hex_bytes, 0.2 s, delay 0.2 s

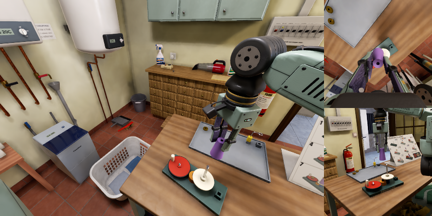R 184 296 252, 1 100 1, 21 1 -98, 28. Base. Camera 1355, 0 57 82, 100 0 0

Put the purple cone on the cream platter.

7C382D8A4800800800CCD800800800
